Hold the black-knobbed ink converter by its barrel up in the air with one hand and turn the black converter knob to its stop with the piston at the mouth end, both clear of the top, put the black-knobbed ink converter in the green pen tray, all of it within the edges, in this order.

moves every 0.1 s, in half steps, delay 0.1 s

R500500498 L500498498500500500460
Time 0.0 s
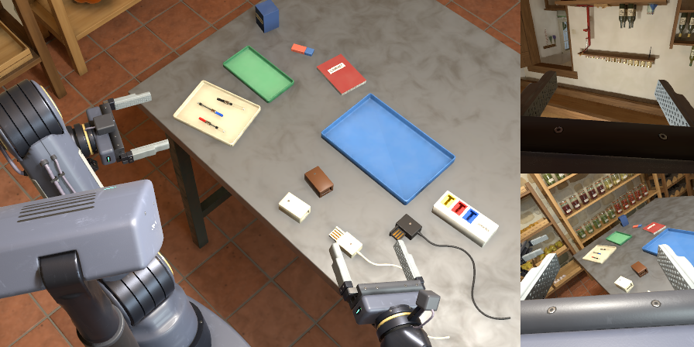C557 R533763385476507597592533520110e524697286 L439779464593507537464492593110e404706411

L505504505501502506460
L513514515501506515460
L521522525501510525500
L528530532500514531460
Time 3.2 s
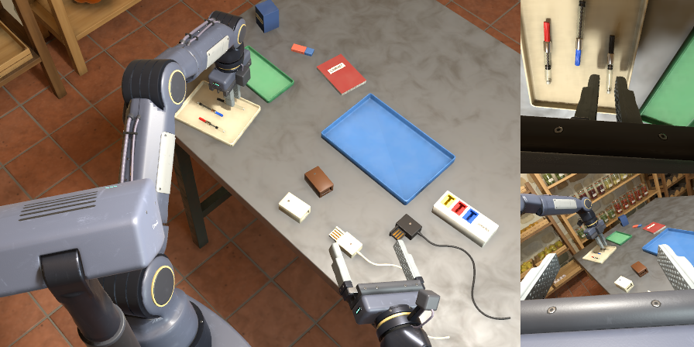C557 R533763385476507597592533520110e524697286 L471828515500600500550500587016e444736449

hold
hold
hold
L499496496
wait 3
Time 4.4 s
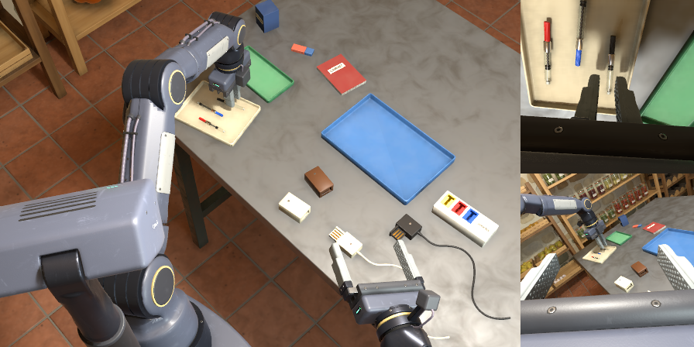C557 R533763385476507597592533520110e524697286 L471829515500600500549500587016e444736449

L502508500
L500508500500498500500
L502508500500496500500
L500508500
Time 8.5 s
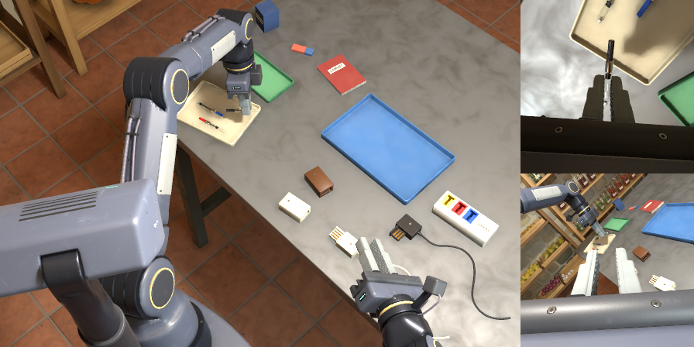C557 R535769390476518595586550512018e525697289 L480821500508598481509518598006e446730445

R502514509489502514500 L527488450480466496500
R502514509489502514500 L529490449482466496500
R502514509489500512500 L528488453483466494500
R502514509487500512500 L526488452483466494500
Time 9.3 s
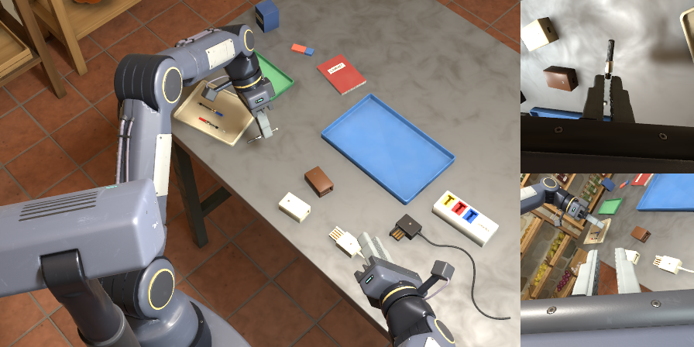C557 R536775394474530592575566500018e528698295 L492817480528590466463543583006e444724441

R502514509489502512500 L528488453481464494500
R500514508487502512500 L528488455482466496500
R502514509487502514500 L528488453482466496500
R502512509489502514500 L528488455483466494500
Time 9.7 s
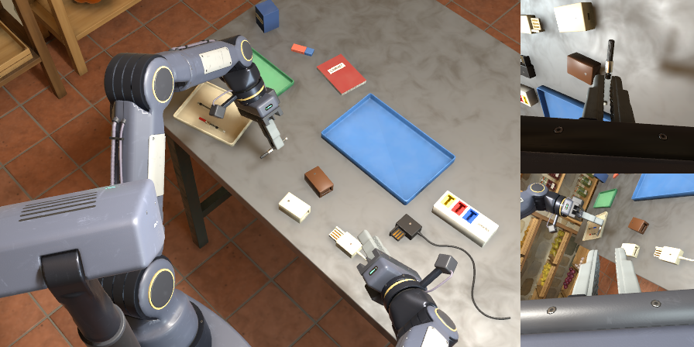C557 R536778397472536589569572493018e529698298 L498815471539584463446554565006e442720438

R502512509489502512500 L528488455483466494500
R500514508487502512500 L528488453482464496500
R500514508487502512500 L530488453482464496500
R502514509489502512500 L528488457482466496500
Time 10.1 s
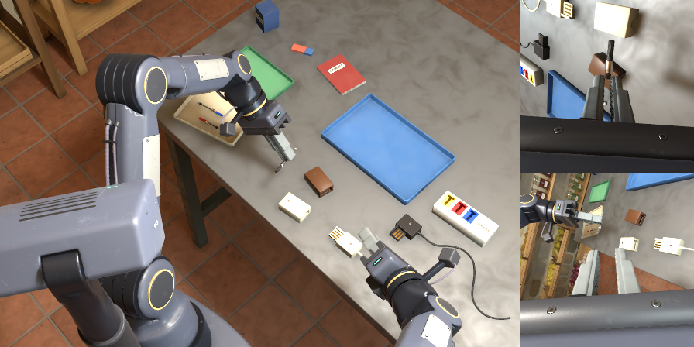C557 R537781399470541586562577485018e530699302 L504813462551578464435563542006e439716434

R502514509489502512500 L528488457483466494500
R502514509489502512500 L528488457483466494500
R500514508487500514500 L528488455482466496500
R500514508487500514500 L528488457482466496500
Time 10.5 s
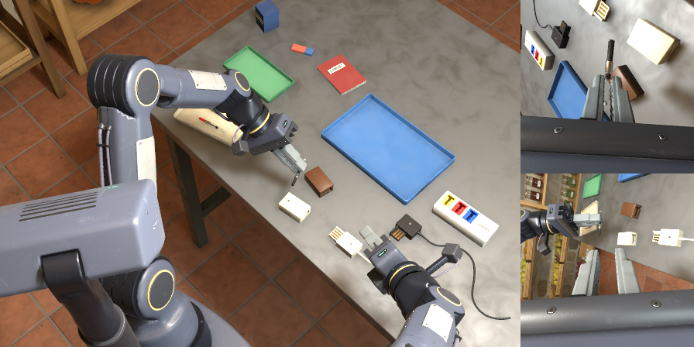C557 R537784401467545583554581478018e532700306 L510811453562572469429569517006e437712430

R502512509487502512500 L528488457483466494500
R502512509489502512500 L526488456483464494500
R500512508489502512500 L526488456482464496500
R500514508487502514500 L528488457482466496500
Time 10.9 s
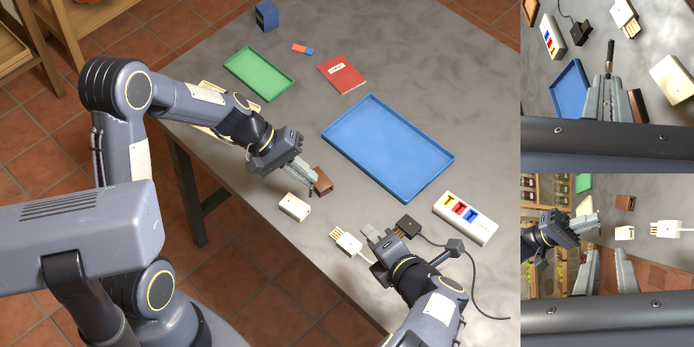C557 R538787403463549579547583470018e533701310 L516809444571566477430571490006e435709427

R500514510487502512500 L528488457481466494500
R500514510489502512500 L527488459483466494500
R500512510490502510500 L525490458482466496500
R495514513492502509500 L525490458482466496500
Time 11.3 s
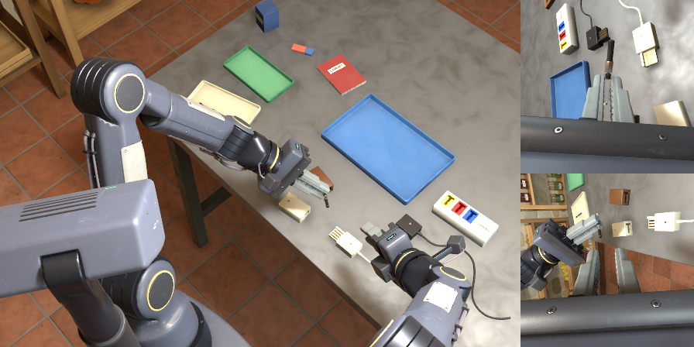C557 R538791406459552575537584462018e534703317 L522807435578561488440570462006e433707424

R490516518495500505500 L525490460483466494500
R487516522 L522490462483468494500
R488514518 L520490463484470497500
R489510512 L516492473488476498500
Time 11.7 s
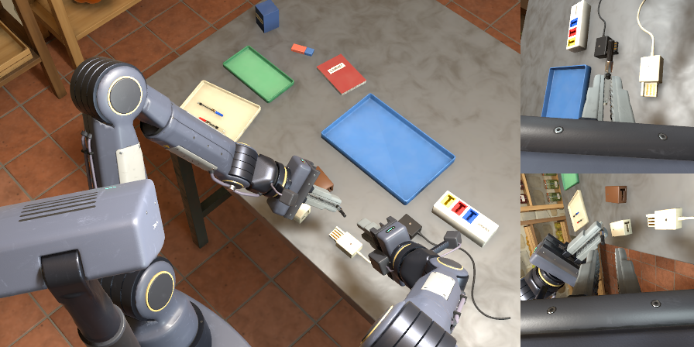C557 R536794410457553573535584459018e535705321 L527805428581558498451566443006e434707423

R492506509 L513494478490480498500
R495502505
R498500502 L501498496
hold
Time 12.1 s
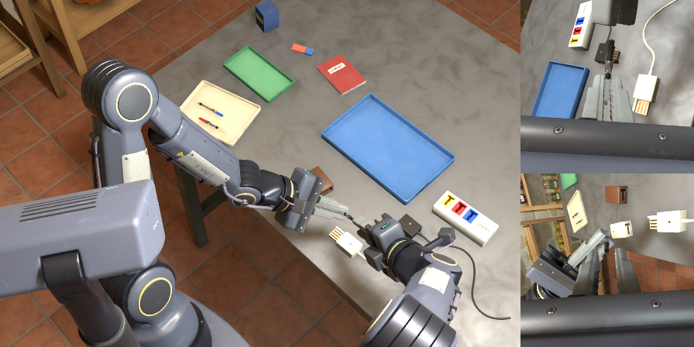C557 R535796412458553573535584459018e535706323 L529804424582557505461562432006e439705420

hold
hold
L500498498500498500500
hold
R499498496
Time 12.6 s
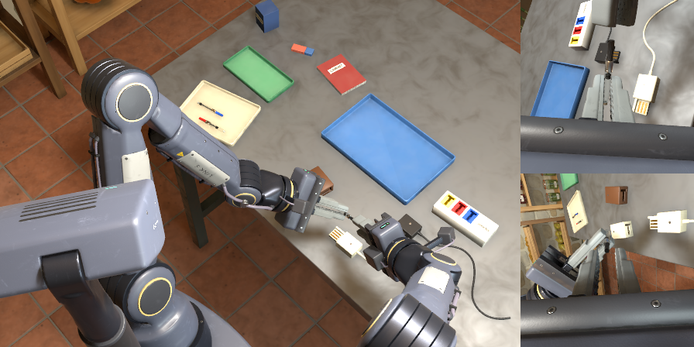C557 R535796412458553573535584459018e535706323 L529804424582557505461562432006e439705419

hold
hold
hold
R494504507
R491510514
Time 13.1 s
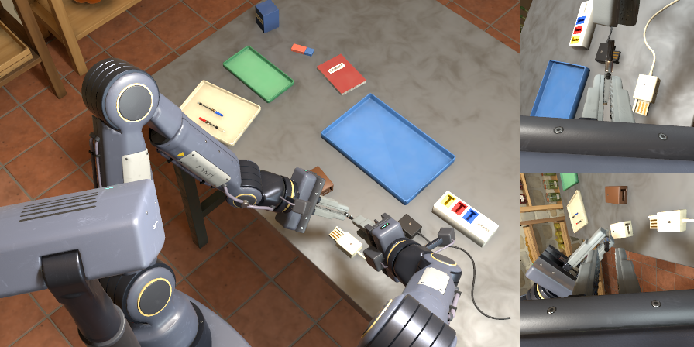C557 R535796412458553573535584459018e535706323 L529804424582557506461562432006e439704419

R490512518
R490510516
R491510514
R494506511
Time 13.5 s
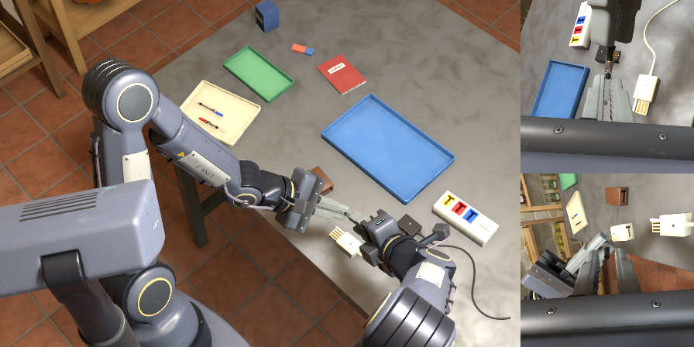C557 R533798416458553573535584459018e536708326 L529804424582557506461562432006e439704419

R497504505
hold
hold
hold
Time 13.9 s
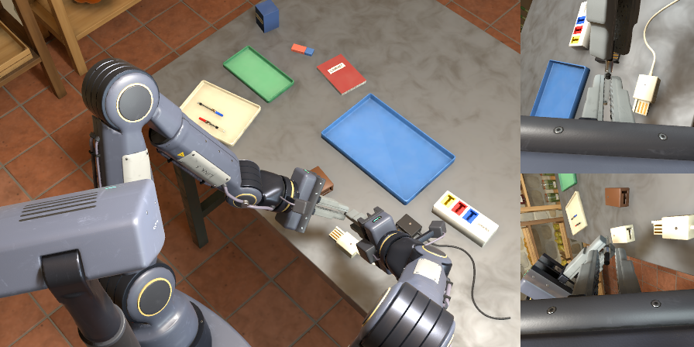C557 R532799417458553573535584459018e536709328 L529804424582557506461562432006e439704419

R498498498500500500489
hold
hold
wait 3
R500498498510488484500
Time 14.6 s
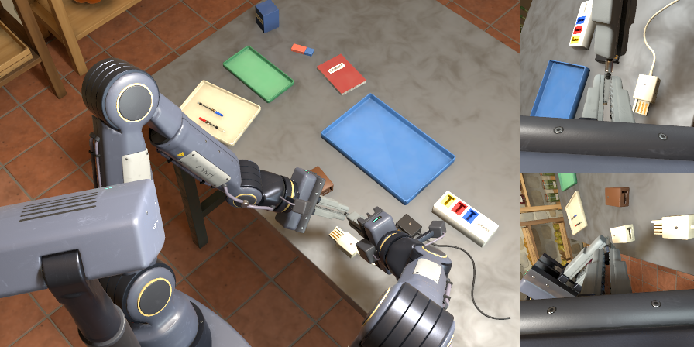C557 R532799417458553573535584459006e536708328 L529804424582557506461562432006e439704419

R500498498528464453500e504502501
R500498498542448429500
R498498498548440418500
R498498498548440418500
